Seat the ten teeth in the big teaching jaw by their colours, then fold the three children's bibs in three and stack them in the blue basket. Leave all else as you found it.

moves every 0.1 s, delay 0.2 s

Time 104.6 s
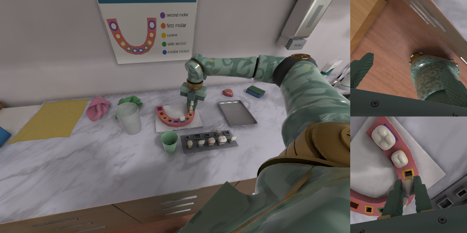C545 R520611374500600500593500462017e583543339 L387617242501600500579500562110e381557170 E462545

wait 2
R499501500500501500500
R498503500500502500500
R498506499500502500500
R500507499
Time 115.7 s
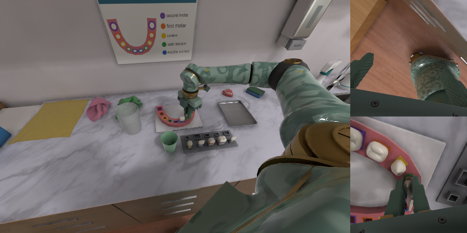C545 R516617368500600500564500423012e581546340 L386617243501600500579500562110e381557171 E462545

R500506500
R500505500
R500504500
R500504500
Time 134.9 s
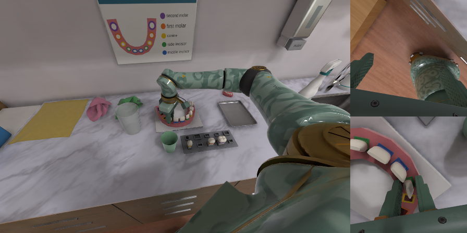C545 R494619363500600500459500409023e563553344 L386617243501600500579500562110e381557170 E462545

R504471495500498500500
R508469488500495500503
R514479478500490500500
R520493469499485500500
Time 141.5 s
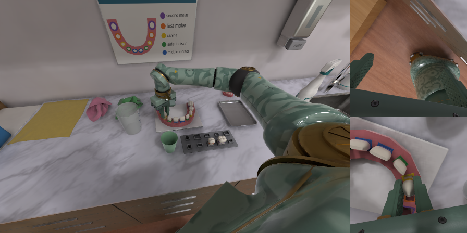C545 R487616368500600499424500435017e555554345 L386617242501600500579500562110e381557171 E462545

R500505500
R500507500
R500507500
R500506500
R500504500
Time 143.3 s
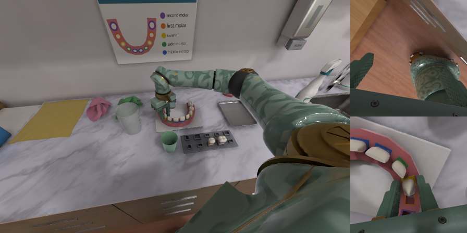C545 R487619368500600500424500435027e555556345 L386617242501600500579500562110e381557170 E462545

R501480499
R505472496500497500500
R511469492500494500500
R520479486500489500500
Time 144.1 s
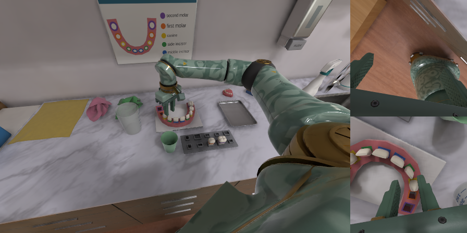C545 R497606362500600501437500422030e569548344 L386617242501600500579500562110e381557170 E462545

R533500477500482499500
R533500477500482500500
R533500477499482500504
R533500478499482499500
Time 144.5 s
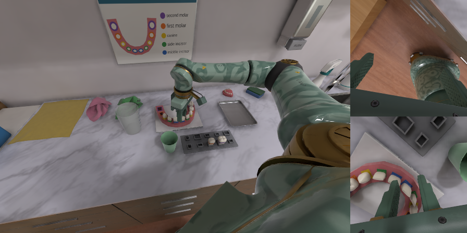C545 R509606353500600501457501410030e580547340 L386617242501600500579499562110e381557170 E462545

R533500478500482499500
R533500478500482500500
R533500477499482500500
R533501477499482499500
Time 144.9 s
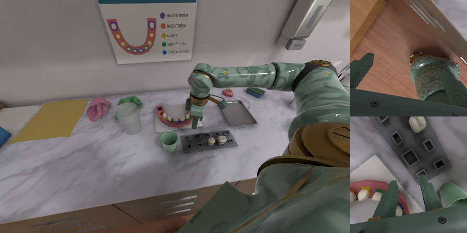C545 R525606343500600501486501401034e598544329 L386617242501600500579500562110e381557170 E462545

R531505479500483499503
R523518485500488500500
R513530492500494500500
R505531497
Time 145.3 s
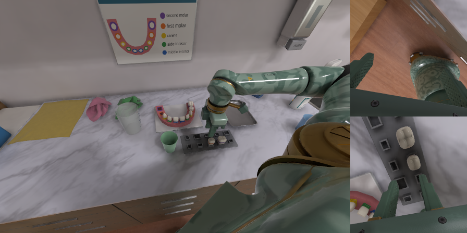C545 R537607335500600501509501400037e607541321 L386617242501600500579500562110e381557170 E462545

R501525499500499499500
R500514500
hold
hold
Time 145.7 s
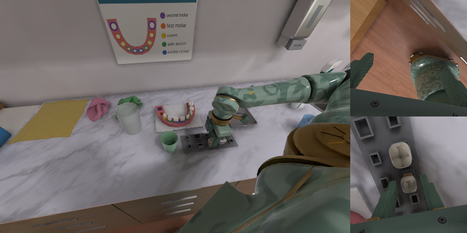C545 R540620332500600500515500401037e608543320 L386617242501600500579500562110e381557170 E462545

hold
R500499500500500501492
hold
R500499499500500500492
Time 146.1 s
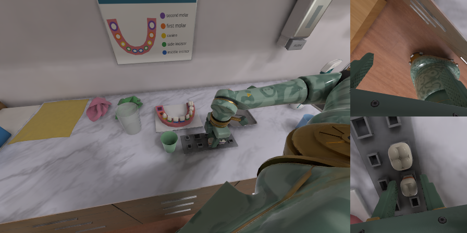C545 R540620333500600500515500401029e608543320 L386617242501600500579500562110e381557170 E462545

hold
R500500500500500500492
hold
R501500500500500500492
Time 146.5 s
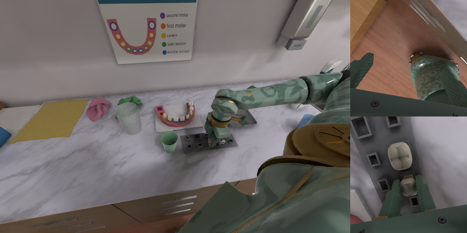C545 R540620333500600500515500401023e608543320 L386617242501600500579500562110e381557170 E462545

hold
hold
R500490500
R500480500
R500469499
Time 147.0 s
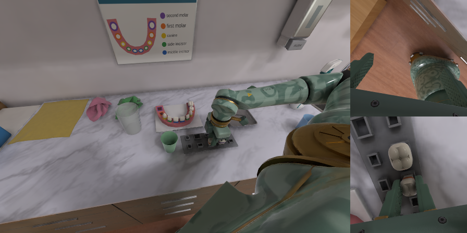C545 R540619333500600500515500401022e608542320 L386617242501600500579500562110e381557170 E462545

R499463500500501500500
R494464504500504500500
R488471508499508500500
R481483514499513500500
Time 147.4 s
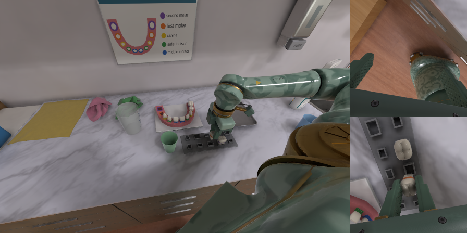C545 R539605333500600501513501401022e609540318 L386617243501600500579500562110e381557171 E462545

R476494519500516500500
R473499520500517500500
R473500520500517500500e474504523
R474500520501517500500
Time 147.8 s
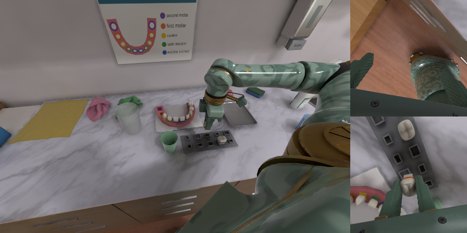C545 R529601340500600499491499400022e601543327 L386617242501600500579500562110e381557170 E462545

R474499520501517500500
R474499519500517501500
R473499519500517501500
R473500520501517500500
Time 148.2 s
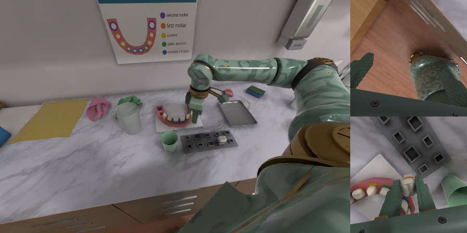C545 R518600349500600499466499406022e589544335 L387617242501600500579500562110e381557170 E462545

R474500519501517500500
R475499519501517500500
R474499519501517501500
R474499520500517501500
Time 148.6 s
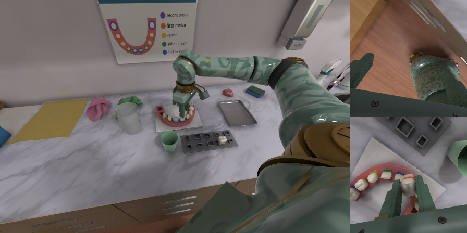C545 R508600356500600500446500416022e580545340 L387617242501600500579500562110e381557170 E462545

R474499520500517500500
R474499520501518500500
R474499519501517500500
R474500519501517501500
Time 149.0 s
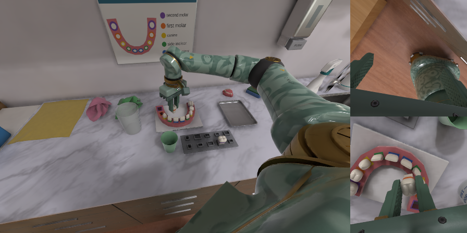C545 R497600365500600499426500432022e568547344 L387617242501600500579500562110e381557170 E462545

R475501519501517501500
R478510516500514500500
R483519513500511500500
R491524507501506500500
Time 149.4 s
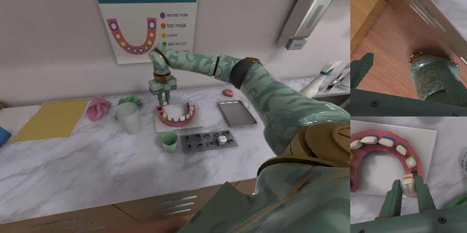C545 R485602374500600499411500455022e551548346 L387617242501600500579500562110e381557170 E462545

R498521502
R501513500
hold
hold
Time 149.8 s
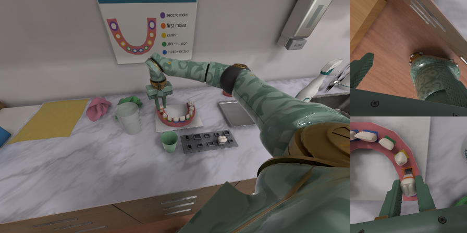C545 R482610376500600500408500460022e548553346 L387617242501600500579500562110e381557170 E462545

hold
R501501500500501500500
R502503500500502500500
R501506500
R501507500
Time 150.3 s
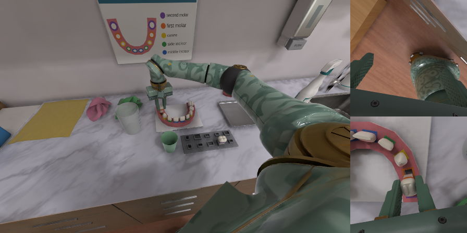C545 R482611376500600500408500461022e548553345 L387617242501600500579500562110e381557170 E462545

R500506499
R500505499
R500505500
R500505500
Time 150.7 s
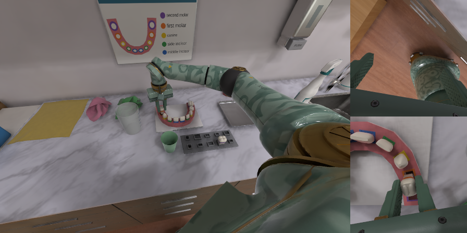C545 R482614376500600500408500462022e548555345 L387617242501600500579500562110e381557170 E462545

hold
R500501500
hold
hold
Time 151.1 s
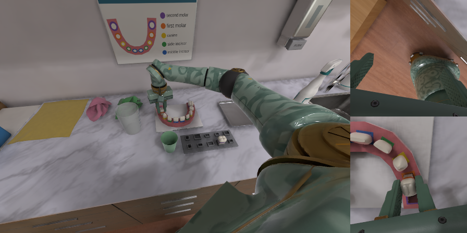C545 R482616376500600500408500462022e548556345 L387617242501600500579500562110e381557170 E462545

R500503500
R500506500
R500507500
R500506500
R500505500
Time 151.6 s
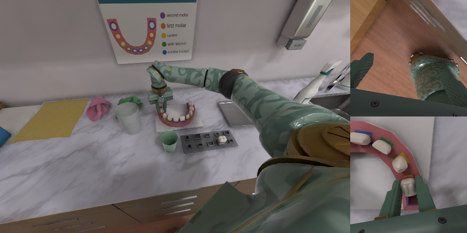C545 R482617376500600500408500462022e547557345 L387617242501600500579500562110e381557170 E462545

R501504500
hold
hold
R501501500500500500510
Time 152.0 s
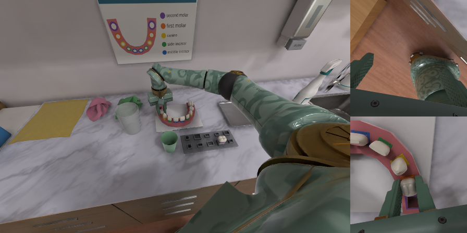C545 R482619376500600500408500462022e547557345 L386617243501600500579500562110e381557171 E462545

R501500500
R500499500
hold
hold
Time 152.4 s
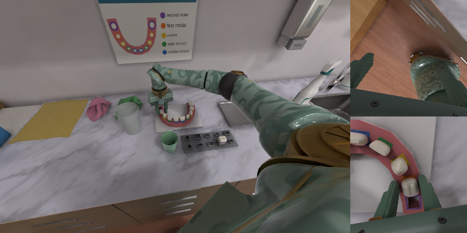C545 R482619376500600500408500462032e548557345 L387617242501600500579500562110e381557170 E462545

hold
hold
hold
R501489500
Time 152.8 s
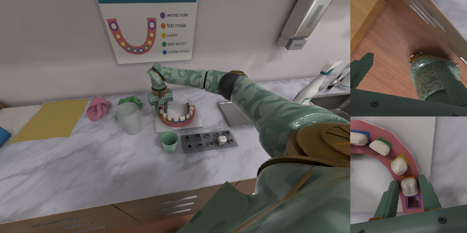C545 R482619376500600500408500462032e548557345 L387617242501600500579500562110e381557170 E462545

R501478499
R506470496500497500500
R512470492500493500500
R522480487500488500500
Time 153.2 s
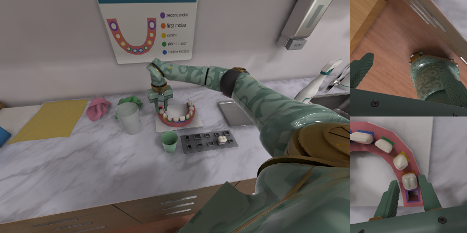C545 R483611375500600500408500460032e550553345 L387617242501600500579500562110e381557170 E462545

R530493483500484500503
R534499480499482500500
R534500479499482500500
R534500479500482499500
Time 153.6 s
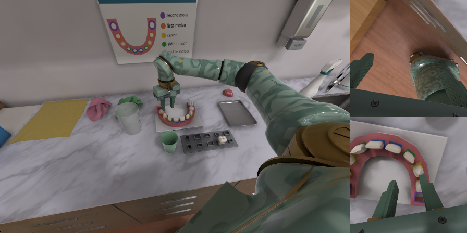C545 R494606369500600501419500441035e563550345 L387617242501600500579500562110e381557170 E462545

R534500479500481499500
R534500479499481500500
R534501479499481500503
R534500480499482499500
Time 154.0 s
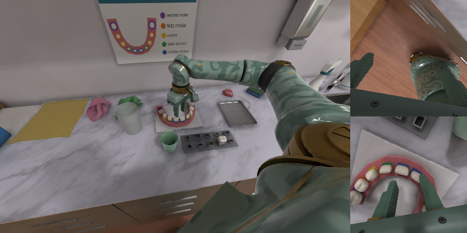C545 R509606360500600501438500422035e579548340 L387617242501600500579499562110e381557170 E462545

R534500480499482499500
R534500480500481500500
R534500479500482500500
R534500479500482499500
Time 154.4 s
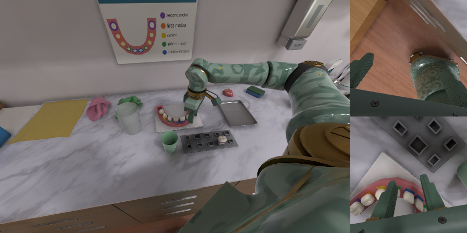C545 R523606351500600501462500408038e594545333 L387617242501600500579499562110e381557170 E462545

R533500480499482499500
R534500480499481500503
R534500480500482500500
R534500479500482499500
